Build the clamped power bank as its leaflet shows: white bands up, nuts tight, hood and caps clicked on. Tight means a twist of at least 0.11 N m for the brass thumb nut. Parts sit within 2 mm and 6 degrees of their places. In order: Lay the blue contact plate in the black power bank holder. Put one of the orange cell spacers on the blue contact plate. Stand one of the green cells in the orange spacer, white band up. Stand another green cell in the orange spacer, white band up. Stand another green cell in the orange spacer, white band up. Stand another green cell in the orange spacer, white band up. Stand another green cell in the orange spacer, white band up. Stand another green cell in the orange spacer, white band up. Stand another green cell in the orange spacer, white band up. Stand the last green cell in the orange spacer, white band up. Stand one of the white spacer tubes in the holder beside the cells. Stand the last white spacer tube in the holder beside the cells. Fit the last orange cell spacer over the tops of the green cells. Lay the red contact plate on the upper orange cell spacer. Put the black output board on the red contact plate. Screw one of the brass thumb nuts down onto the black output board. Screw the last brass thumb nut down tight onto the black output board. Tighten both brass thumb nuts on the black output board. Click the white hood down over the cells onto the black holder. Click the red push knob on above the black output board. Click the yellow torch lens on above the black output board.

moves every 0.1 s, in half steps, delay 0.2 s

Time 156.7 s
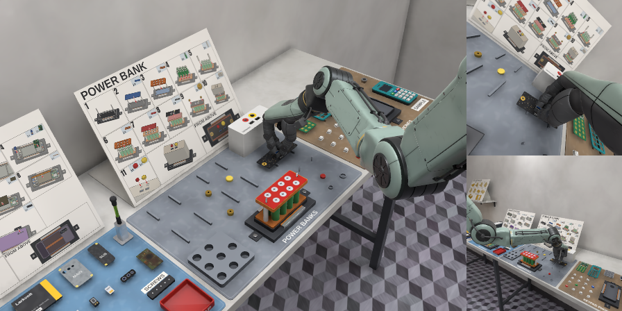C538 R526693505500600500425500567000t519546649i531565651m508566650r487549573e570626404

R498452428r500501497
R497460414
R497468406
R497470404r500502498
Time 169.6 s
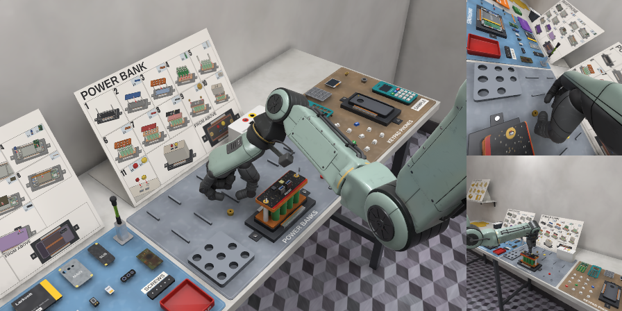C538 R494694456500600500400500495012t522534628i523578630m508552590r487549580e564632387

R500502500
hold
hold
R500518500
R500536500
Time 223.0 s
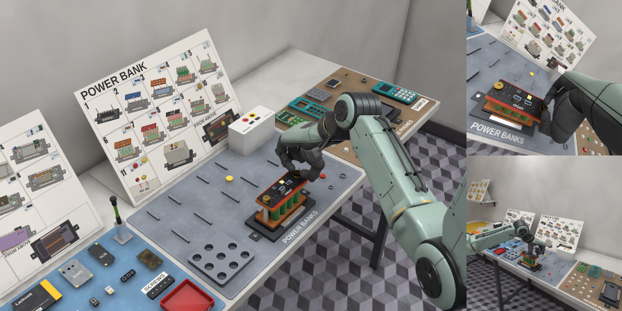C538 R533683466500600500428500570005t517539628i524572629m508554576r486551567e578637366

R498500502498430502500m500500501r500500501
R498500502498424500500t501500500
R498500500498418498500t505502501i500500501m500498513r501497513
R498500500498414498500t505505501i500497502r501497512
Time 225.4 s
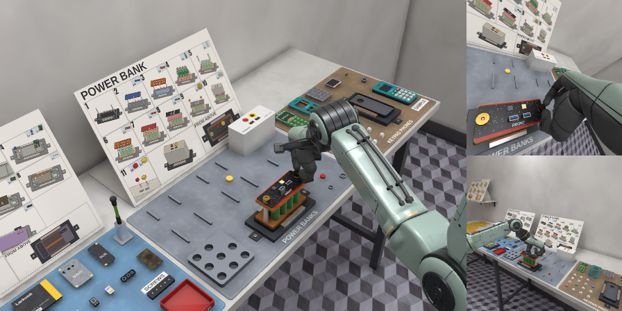C538 R534683466499600500491500600000t516543628i525569629m508554576r486551567e579638360

Rt508507496i501495498
R494502496500494498500t503503499i500498500
R494502496500474498500t500499500i500501500
R494502498500456500500
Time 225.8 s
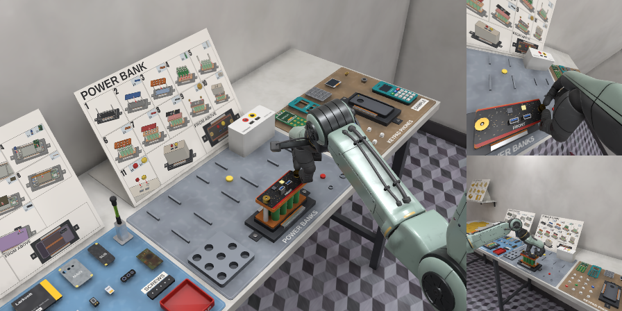C538 R534683466500600500490500600000t517543628i525569629m508554576r486551567e579638360

R496502498500448500500t500498500
R498502500502444500500t500498500i500501500
R500502500500444502500t500497500i500502500
R500500500500444502500t501495500i499504500m500499503r500499502
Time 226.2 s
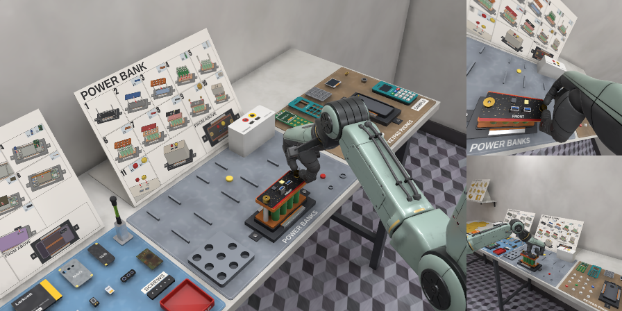C538 R533683466500600500454500589003t516541628i524571630m508554576r486551567e579638361

R498500502500440500500t503496500i499505500m500499507r500499506
R498500502500436500500t504498500r500499507
R498492502500446500500t504499501i500501501m500500507r501499507
R498476500500470500500m500500507r501499506
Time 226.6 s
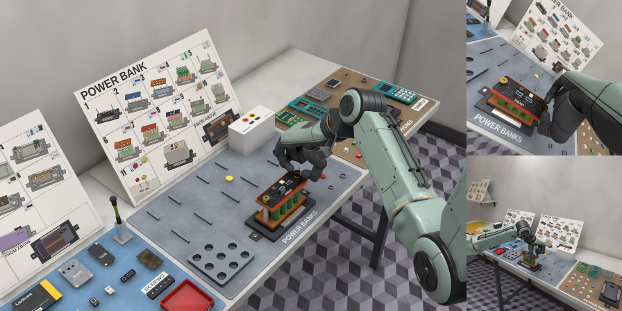C538 R533683466500600500416500554009t520537628i523577630m508553582r486550573e578637369

R494468492498488500500t502500500r501499505
R483474479498488500500r500499503
R470486466500482500500m500500502
R460496458500476500500
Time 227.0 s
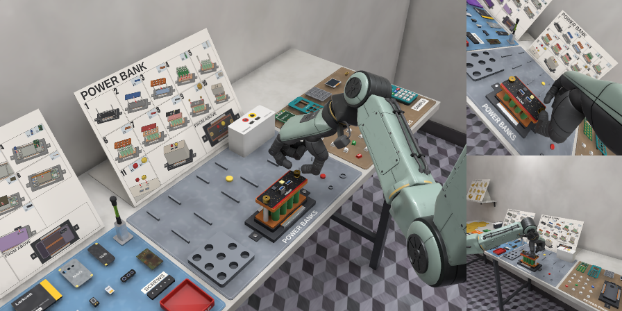C538 R531678464500600500410500544009t522536629i524576631m508553588r487549579e577637372

R455500451498470500500
R453500447498468500500
R455500451500472500500
R464502460500478502500
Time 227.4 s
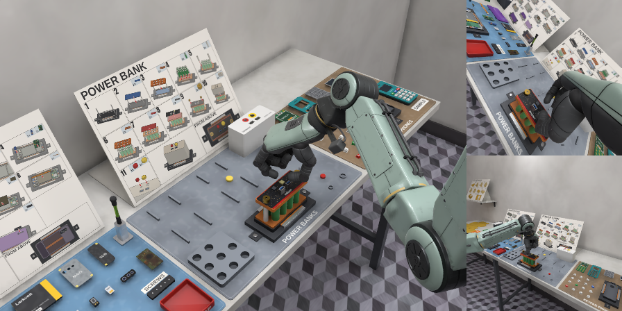C538 R521677453500600500403500523009t522537628i524576631m508553590r487548579e576637370

R474508471498482502500
R481514479498488500500
R489518489500494500500t500502500i500497500
R496524496t500504500i500495500
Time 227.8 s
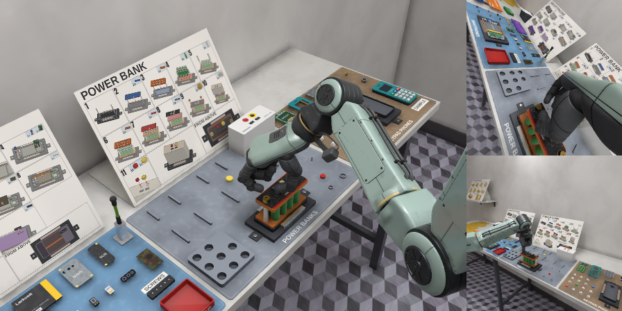C538 R515679446500600500400500509009t522537628i524576631m508553590r487548579e576637369

R500522498i500495500
R500512498t500503500i501495500
R500502500500502502500i500499500
Rt500499499i500497499
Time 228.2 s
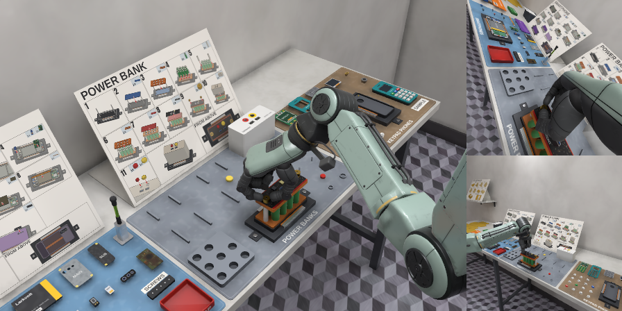C538 R514683445500600500400500509003t522540629i524571631m508553590r487548579e576637369

R502502500500514500500t501509495i502489494m500500497r500500498
R502502500500540500500t503517490i504481488m500499496r500500496
R504500500500562500500t503521488i505479486
R504500500500566500500m500500496r500500496
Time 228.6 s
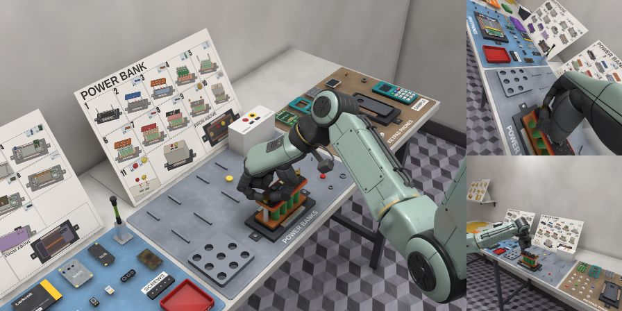C538 R514683445500600500403500523001t522541627i525570630m508553587r487549577e577637365

R504500500500562500500t505522488i505478486m500500496r500500497
R504500500500558500500m500500496r500500497
R504500500502556500500m500500496r500501497
R504502500502556500500
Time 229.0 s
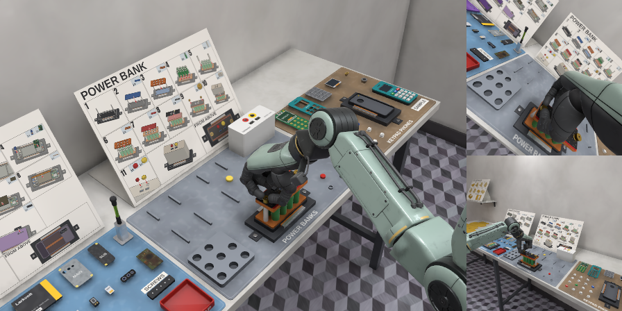C538 R514683445500600499424500565001t520541628i524569630m508552583r487549573e581638355

R504502498500556500500m500500496r500501497
R504502498500554500500
R504502498500554498500m500501497r500501497
R504502498500556498500
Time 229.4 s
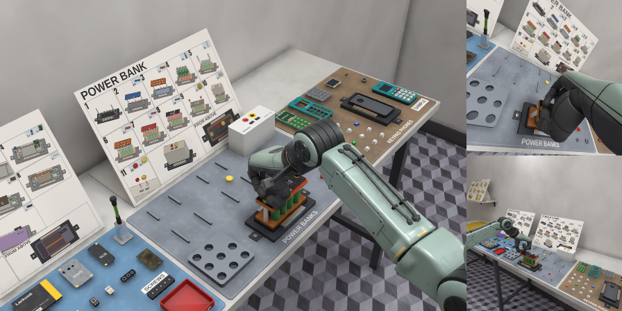C538 R515683445499600500457500590001t520541628i524569631m508552578r487550570e584638352

R504502498500556500500
R504502498500558500500m500501499r500501499
R504502496498564500500
R504502496498566498500
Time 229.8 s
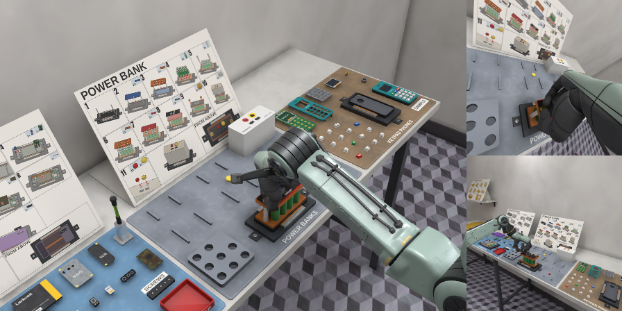C538 R515683445499600500499500600001t520541628i524569631m508554576r487551568e582638356

R504502496498550498500
hold
R506502496500506500500t508523487
hold
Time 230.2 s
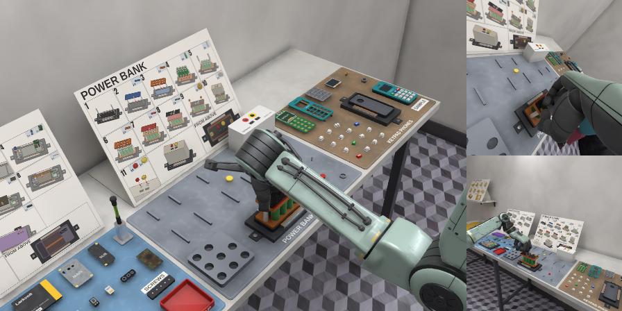C538 R515683445500600500533500594002t518541628i524569631m508554576r487551567e576638361

hold
Rt508522488i505479486
R506502496498500500500t504511495i502489494
R506502498498494500500t500499500i500499500
R504502498498470498500i500501500
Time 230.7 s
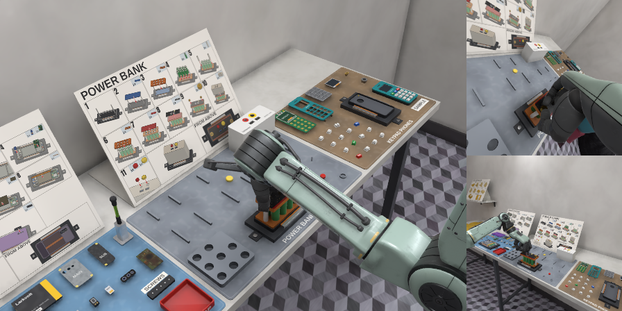C538 R515683445499600501533500594002t518541628i524569631m508554576r487551567e576638361

R504502498500444500500t500499500
R504502500500436502500t500499500i500502500
R502500502500438500500t500498500i500502500
R498500502502442500500
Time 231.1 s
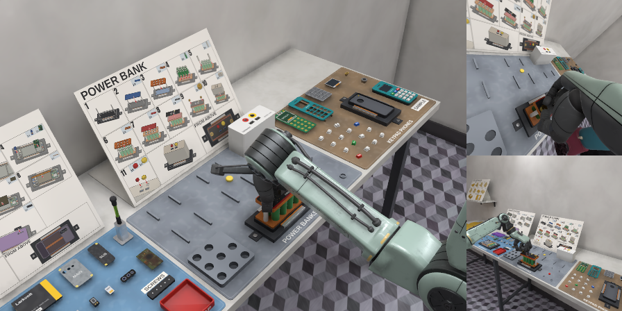C538 R516683445500600499499501600004t519540628i524571631m508554576r487551567e582638356

R498500502502444502500t500499500
R498500502500444502500
R498498502500444502500t500501500
R500498502502446502500
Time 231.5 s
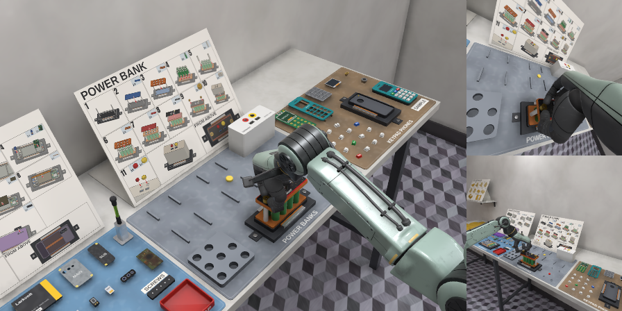C538 R515683445501600499462501592006t519539628i524573631m508554576r487551567e584638353

R498498502502446502500
R498500502500444502500
R498500502500444500500i500499500
R498500500500444500500t504501501i500498500m499498514r500497513
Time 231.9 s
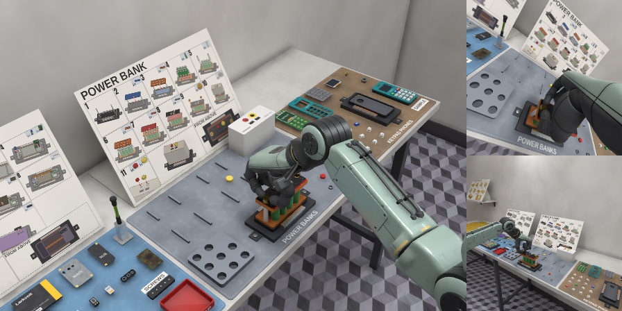C538 R515683445500600500427500568005t519539628i524573631m508554576r487551567e582638355

R498500500498438500500t504504501i500499500
R498500500498432500500
R498498502498442500500t501501500i500497499m500501503
R500500502498470500500t501509495i502488494m500501498r500500498
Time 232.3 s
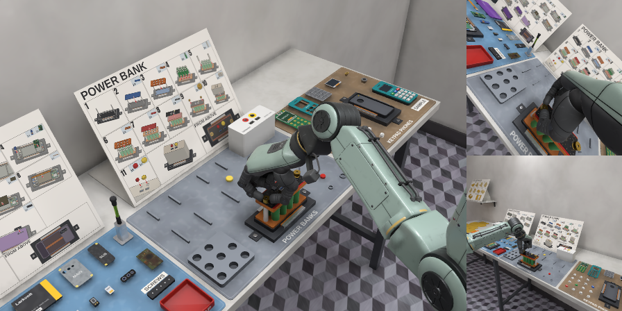C538 R514683445500600500402500521002t522541629i524572631m507552589r487548579e577637365

R500500500498506500500t502518489i504481488m501500496r500500496
R502500500500540500500t502523486i505479486
R502500498500562500500m500500496r500500496
R504500500500566500500t504523486i505478486m500500496r500500497
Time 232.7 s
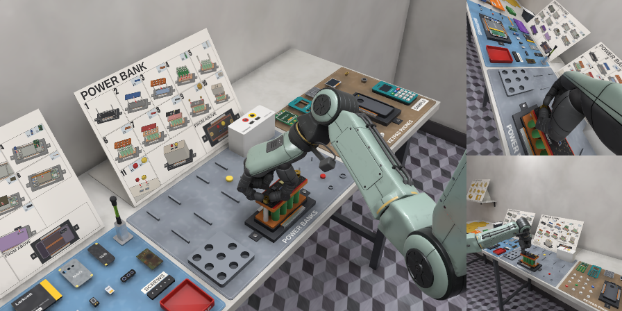C538 R514683445500600500402500522000t522542628i524570630m508552586r487548576e577637365

R504500502500562500500m500500496r500500497
R504500502500560498500m500500496r500501497
R504500500500558500500
R504502500502556500500t507523486m500500496r500501497
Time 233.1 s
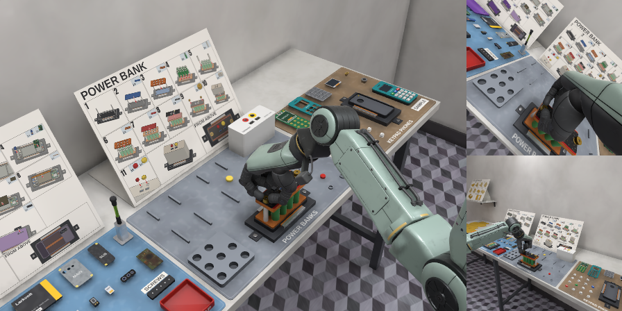C538 R514683445500600499420500560000t519542629i524570631m508552582r487548573e581638355

R504502498502556500500
R502502498500554500500m500501497r500501497
R502502498500554498500
R502502496500556498500
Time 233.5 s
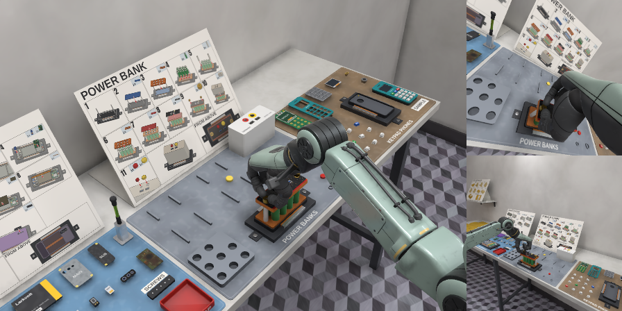C538 R515683445499600500453500588000t518542629i524569630m508553577r487550570e584638352

R500502496500556500500t509524485i505479487m500501499r500501499
R500502496498558498500
R500502496498562498500
R498502496500566500500
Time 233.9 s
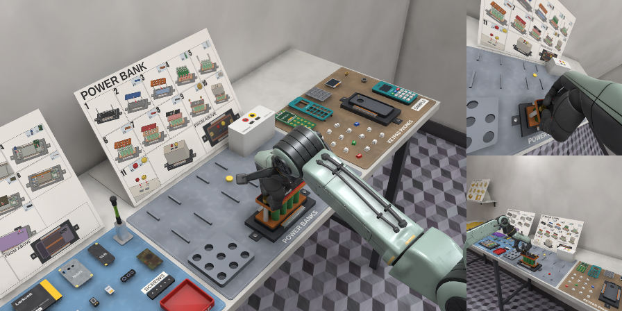C538 R516682445499600500493500600000t516543629i524569630m508554576r487551568e582638356

R496502496500550498500t511524484i504481488
R494502498498522498500
hold
hold
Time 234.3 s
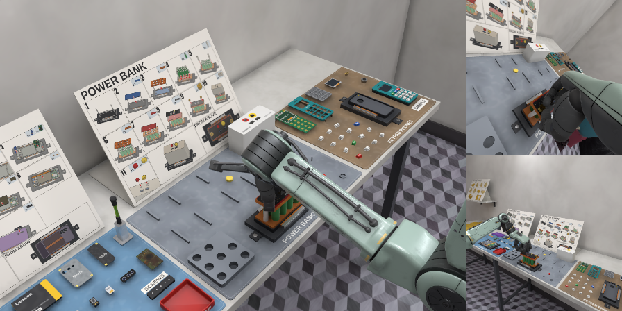C538 R516683445500600501533499594000t516543629i525567630m508554575r487551567e576638360

Rt508517490i502487493
R492502500500492500500t503505497i501496498
R494502500500468500500t500499500i501500500
R494502500498444500500i500501500
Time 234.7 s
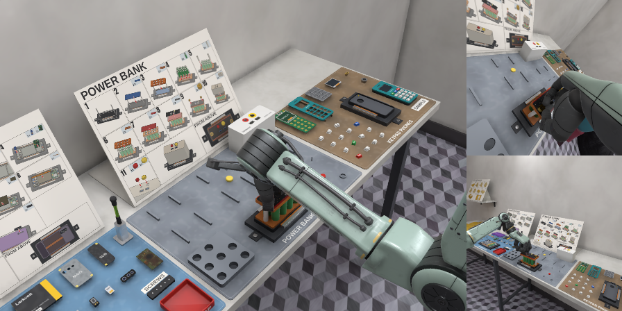C538 R516682445500600500533500594000t516543629i525567630m508554575r487551567e577638360

R494502500498434500500t500498500i500501500
R494502500500436500500t500498500
R496502500502440500500t500496500i500502500
R498502500502444500500i500502499
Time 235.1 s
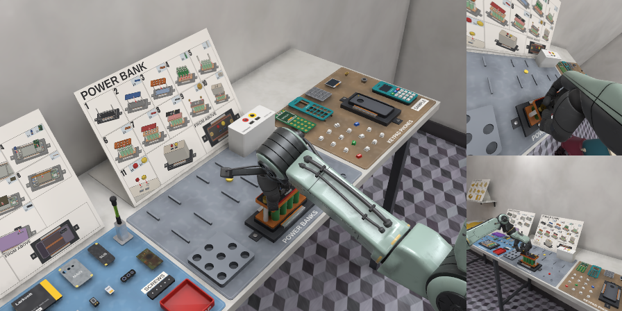C538 R515682445500600499488501599002t516542629i525570630m508554575r487551567e583638355

R500502500500444502500t500497500i499503499
R500500500500444502500
R500500502500446502500i500500501
R498500502500446500500m500500501r500500501
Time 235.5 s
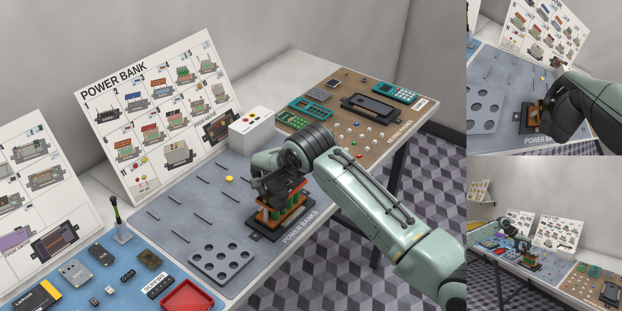C538 R515683445500600500452500588006t516538629i524573629m508554575r487551567e584638352

R498500502500444500500t501500500m500499503r500499502
R498500502500444502500
R498500500500442502500
R498500500500438500500
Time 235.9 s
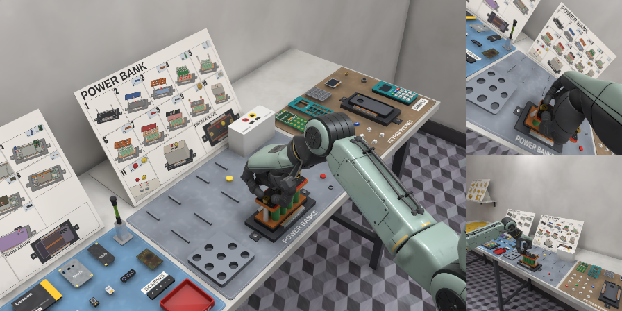C538 R515683445500600500420500560006t516538628i525572630m508554577r487551569e581638356

R498500502498434500500
R498500502498442500500
R500498500498468500500
Rt501501500r500500501
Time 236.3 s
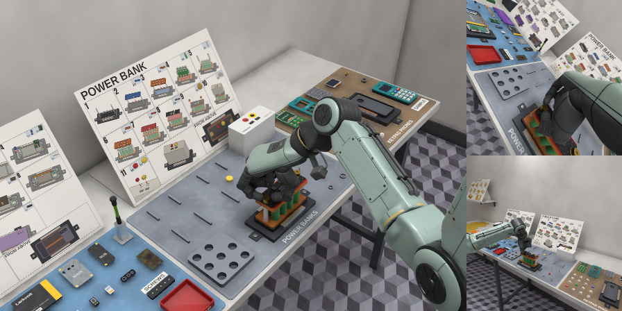C538 R514683445499600500401499516006t517538629i525572630m508553578r487550569e576637367

hold
R500500500t505503500i499500500m500499511r500498510
Rt505505500
Rt504505500
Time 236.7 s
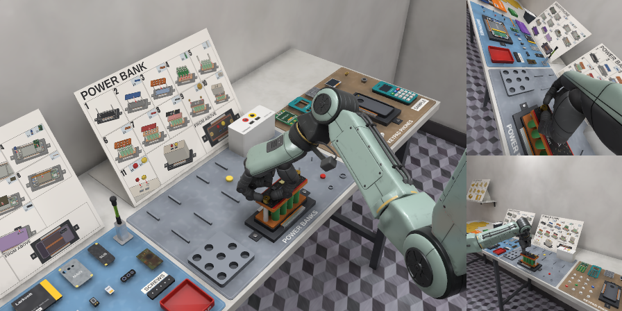C538 R514683445499600500400499508005t518539629i524572630m508553581r487550572e576637369

Rt502499500
Rt501502498i500497498
Rm500500498r500500498
R500502500500512500500
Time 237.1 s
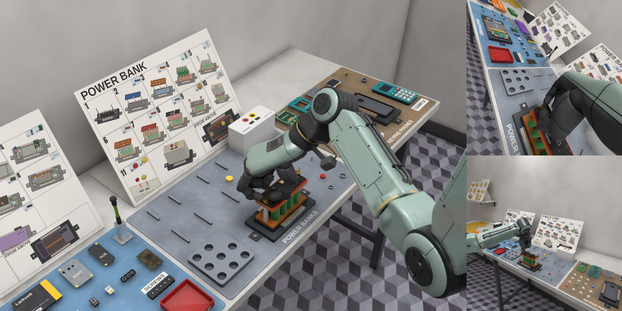C538 R514683445499600500400499508003t522541628i524572630m508552589r487548579e576637369

R502502500500542498500i500497500m500500498r500500498
R502500498500564498500i500498500m500500498
R502500498502568500500r500500499
R502502498502564500500t500503500
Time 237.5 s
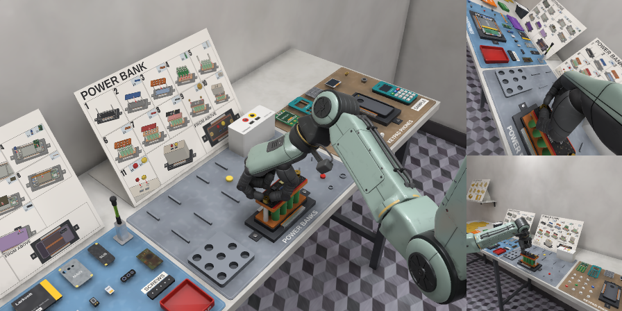C538 R515683446500600499404501529001t522541627i524571629m508552587r487548577e578638362

R502502498502560500500i501498499
R502502500500556500500t501502500
R502502500500552500500
R502504498502552500500i500498500
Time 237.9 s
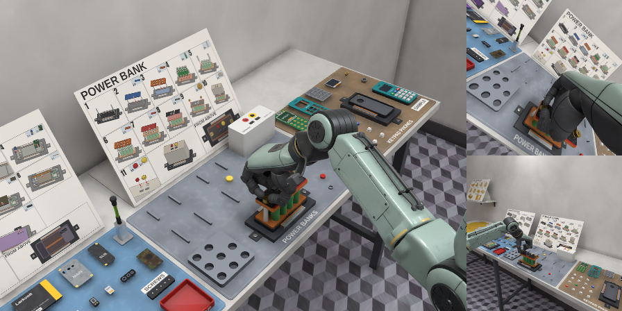C538 R515682445500600499428500570001t520542628i525571630m508552586r487548577e582638354

R500504498502554500500
R498502496500554500500
R498504496500554498500
R500504498500556498500
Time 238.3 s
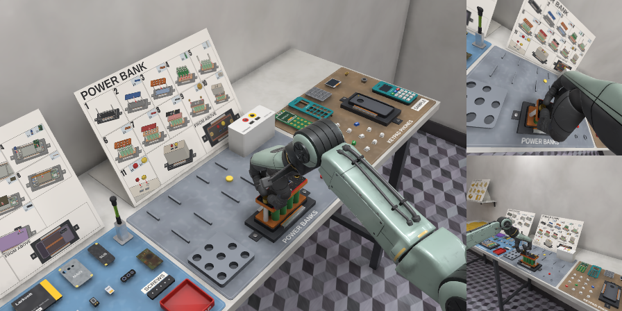C538 R515682445499600500466500594000t521542628i525571630m508552586r487548577e584638352

R500504498500560500500t502503499i500497499
R500504498500566498500t502504499r500501499
R500504498498568498500m500500499
R498504498498550498500
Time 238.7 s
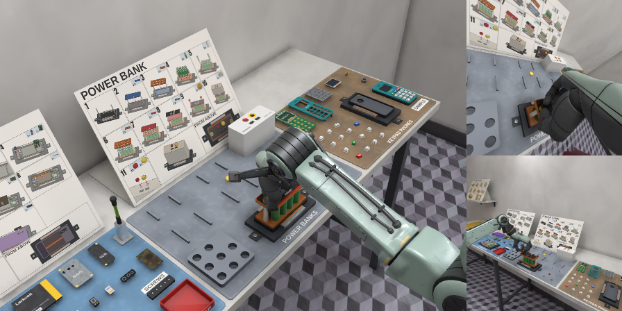C538 R516682445499600500512500599000t521542628i524570630m508552586r487549576e580638357

hold
hold
Rt503503500i500498500
R498504502500494500500t501501500i500499500
